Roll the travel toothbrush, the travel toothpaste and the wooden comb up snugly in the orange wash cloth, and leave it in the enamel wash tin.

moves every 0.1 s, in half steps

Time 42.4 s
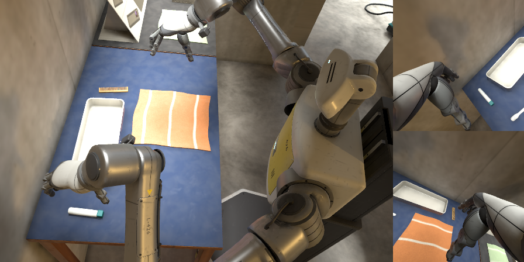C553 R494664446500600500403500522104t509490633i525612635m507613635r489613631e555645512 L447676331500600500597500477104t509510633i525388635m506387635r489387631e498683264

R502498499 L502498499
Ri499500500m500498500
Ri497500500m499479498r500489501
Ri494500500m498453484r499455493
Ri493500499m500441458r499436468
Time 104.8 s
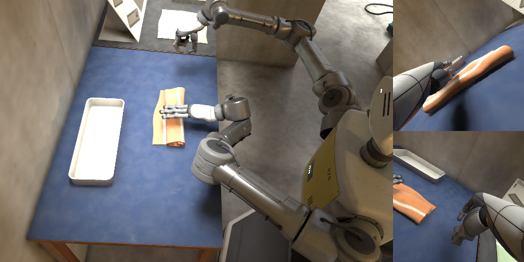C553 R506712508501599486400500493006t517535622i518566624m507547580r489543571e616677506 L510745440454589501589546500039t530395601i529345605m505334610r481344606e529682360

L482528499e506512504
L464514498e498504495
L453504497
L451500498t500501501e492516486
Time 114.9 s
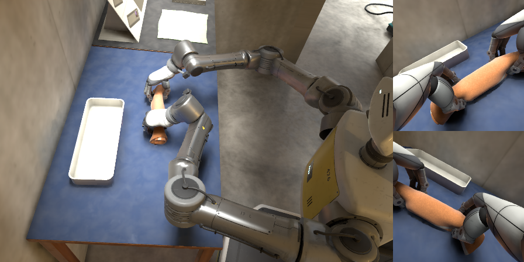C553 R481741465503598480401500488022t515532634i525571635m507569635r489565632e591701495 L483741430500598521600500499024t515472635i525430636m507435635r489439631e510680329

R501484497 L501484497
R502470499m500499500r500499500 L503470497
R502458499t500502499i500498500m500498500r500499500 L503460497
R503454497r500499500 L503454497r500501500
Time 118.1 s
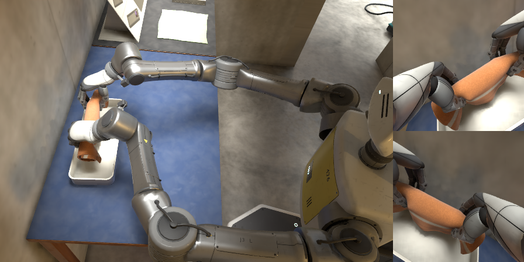C553 R427716428490597479401487489020t515532634i525570635m507567635r489563632e544686455 L428716393488597520599513497015t515469634i525436636m507438636r489443631e504667303

R491498491 L491498491
hold
hold
R503496501501500502500
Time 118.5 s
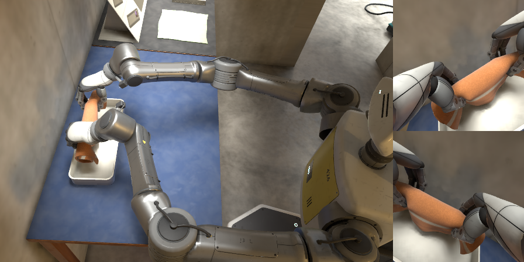C553 R426716428489597479401487489020t515532634i525570635m507567635r489563632e543686453 L428716392487597520599514497015t515469634i525436636m507438636r489443631e504667302

hold
hold
hold
L504498500
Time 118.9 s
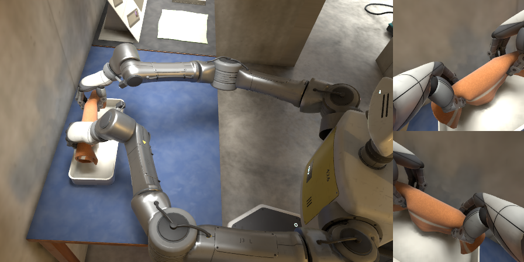C553 R426716428489597479402486489020t515532634i525570635m507567635r489563632e543686453 L428716392487597521599514497015t515469634i525436636m507438636r489443631e504667302

hold
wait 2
R504500498 L502500499
R505520498 L502518499
R505540498 L501540497
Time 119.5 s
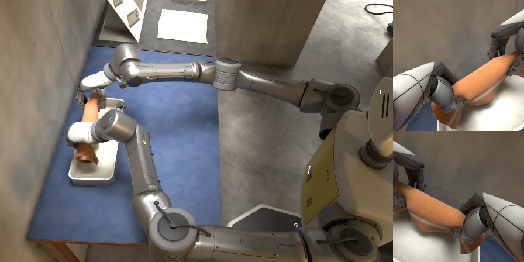C553 R426718428489597480402486489020t515532634i525570635m507567635r489563632e543687454 L428718393487597521599514497015t515469634i525436636m507438636r489443631e504668303

R504554498 L501552497
R504554498 L502554499
R507548497 L504548498
R510542498 L508540499e503526507
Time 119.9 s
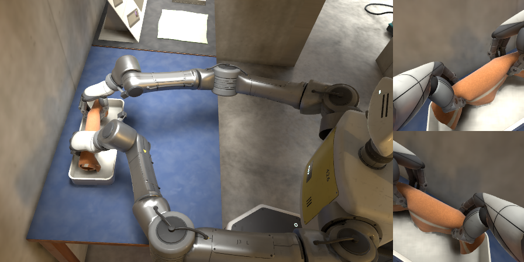C553 R426730428489597479402487489020t515532634i525570635m507567635r489563632e545693453 L428730393487597520599514497015t515469634i525436636m507438636r489443631e505676303

R513532499499500498500 L513532499501500497500e501516508
R515526500500500496500 L515528500
R517520499500500496500 L515522500500500496500
R519518498499500494500 L517518499501500493500
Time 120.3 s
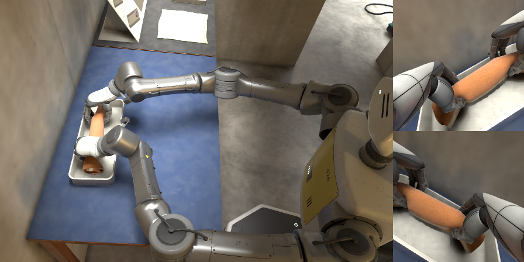C553 R429736428491597479401489489020t515532634i525570635m507567635r489563632e546697453 L430736393490597521599511497015t515469634i525436636m507438636r489443631e505679303

R522516499499500494500 L519514498501500493500
R519512498499500494500 L519512498499500494500
R513506499500500496500e497494499 L513508499
hold
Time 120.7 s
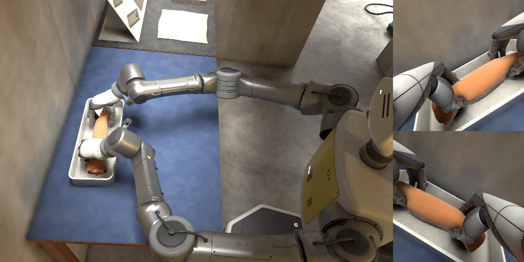C553 R432739428495598479401493489020t515532634i525570636m507567635r489563632e547698455 L433739393493598521600507497016t515469634i525435636m507438636r489443631e505680302

hold
hold
L502498499
hold
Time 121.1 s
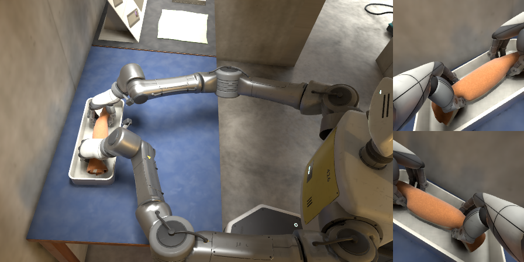C553 R432739428495598479401493489020t515532634i525570636m507567635r489563632e547697455 L433739393494598521600507497016t515469634i525435636m507439636r489443631e505680302

hold
R504500498
L502498499
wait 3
R502500499m500501500 L502502499r499500500
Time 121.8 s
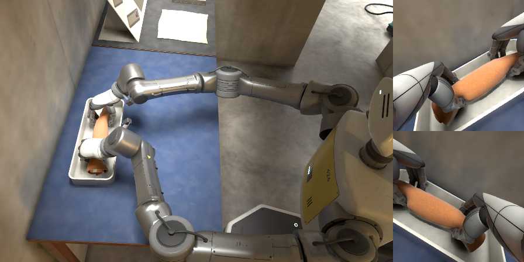C553 R432739428495598479401493489020t515532634i525570636m507567635r489563632e547697455 L433738393494598521600507497016t515469634i525435636m507439636r489443631e505679302

R502500499501500497500t499495500i500505500m500507500r500508501 L502504499501500497500t499504500i500494500m500492500r499490502
R501498497t498485500i500515500m500517500r500516501 Lt498514500i500482500m500483500r500478502
R501498497501500497500t497480500i500520500m500518500r500527500 L499502498501500497500t497519500i500475500m500472500r500469500
R501498497501500497500t497484500m500517500r500521499 L499498498499500498500t497517500
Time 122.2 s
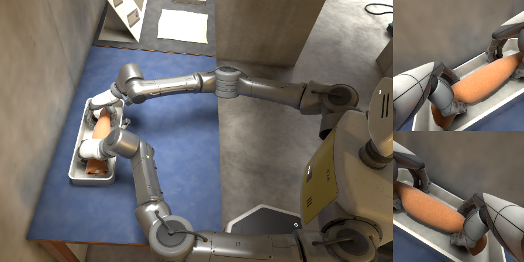C553 R432739428497598480401495489053t513516634i525586636m507584636r489584632e546697454 L433739393496598521600505497051t513483635i525415636m507417636r489418633e505680303

R502496499499500498500 L499494498499500498500m500486499r500486498
R502494499499500498500r500504499 L502494499501500497500t499504499r500494499
R501494497501500497500m500502500 L502496499501500497500m500498500
R501496497501500497500m500502500 L499498498500500496500i500499500
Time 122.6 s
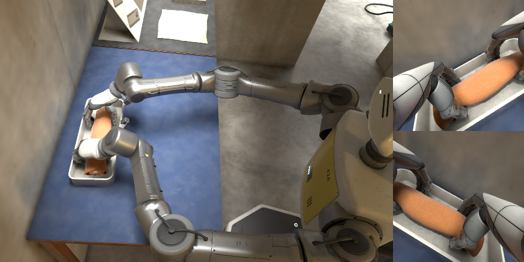C553 R432739428499598480401497489063t512511634i525591636m507590635r489591631e545695453 L433739393498598521600503497064t512490634i525410636m507410635r488409631e505679303

R501494497501500497500 L499494498m500498501
R502474499 L501476497500500500500m500498500
R502452499500500500500m500502500 L502452499
R504440498499500503500 L504438498499500503500
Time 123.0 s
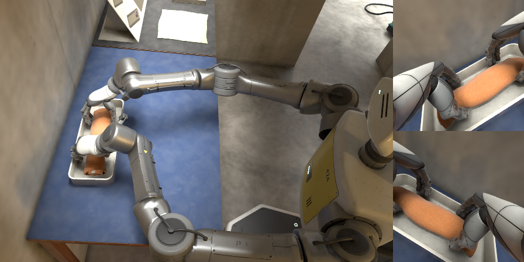C553 R431733428500598480401498489064t512511634i525591636m507592635r489591631e545693453 L433732393498598521600503497065t512490634i525409636m507408635r488408631e505677303

R505436498 L505436498499500503500t500499500
R507434501499500503500m500499500 L507436497499500503500m500501500e498464501
R512434508500500504500 L511434491499500503500e499460492
R527432521 L527432477500500504500e499462468
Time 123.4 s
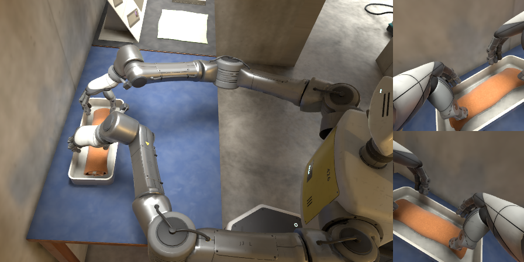C553 R433719429497598480401495489064t512511634i525591636m507591635r489591631e545687457 L434719391495598521600506497064t512489634i525409636m507409635r488408631e504668300

R545432537501500502500 L545434463e501466447
R557432549499500503500 L557432451501500502500e504462435
R562438556499500503500 L565438445
R561442558 L565444445498500501500
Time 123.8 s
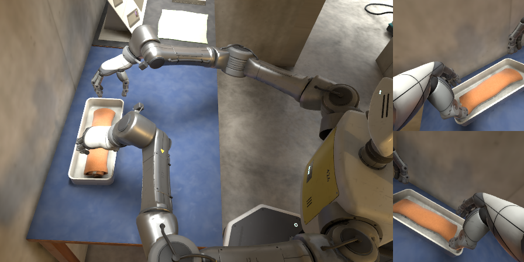C553 R445705440494598480401492490064t512511634i525591636m507591635r489591631e554685471 L447705381493597522600508498064t512489634i525409636m507409635r488408631e505660286

R557446554498498501500 L561448449498500501500
R545458541 L548460459
R532472527500500500500e521484523 L531472471499502498500
R516486512 L517486484
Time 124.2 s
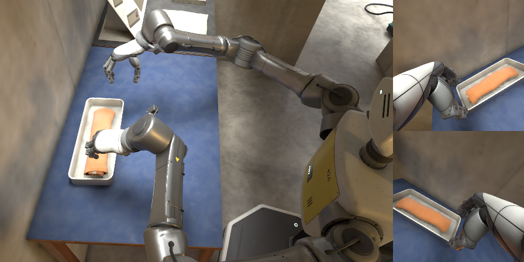C553 R453697448493598480401491490064t512511634i525591636m507591635r489591631e562682480 L455697374492597521600509497064t512489634i525409636m507409635r488408631e508655275

R506494504
hold
hold
hold
hold
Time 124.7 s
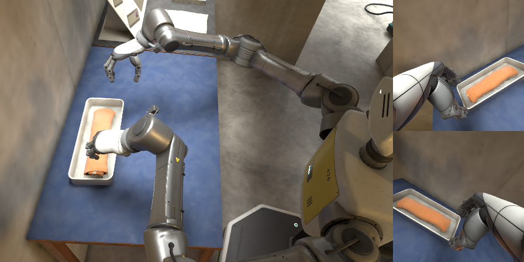C553 R453697449494598479401492490064t512511634i525591636m507591635r489591631e562681480 L456697373492597521600508497064t512489634i525409636m507409635r488408631e508654274

R504496498
R504496500
hold
hold
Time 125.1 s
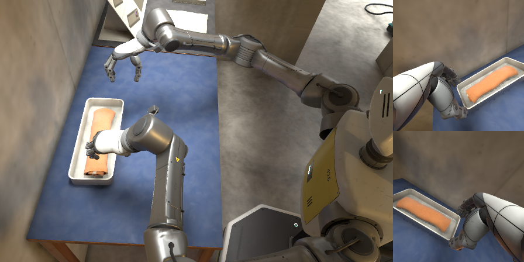C553 R453697449494598479401492490064t512511634i525591636m507591635r489591631e563681481 L456697373493597521600508497064t512489634i525409636m507409635r488408631e508654274

hold
hold
hold
hold
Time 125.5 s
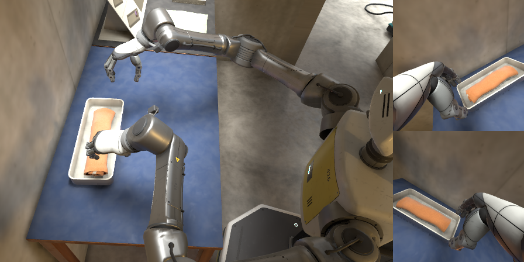C553 R453697449494598479401492490064t512511634i525591636m507591635r489591631e563681481 L456697373493597521600508497064t512489634i525409636m507409635r488408631e508654274

hold
hold
hold
hold
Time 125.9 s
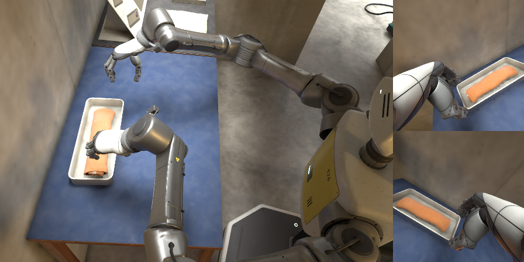C553 R453697449494598479401492490064t512511634i525591636m507591635r489591631e563681481 L456697373493597521600508497064t512489634i525409636m507409635r488408631e508654274

done
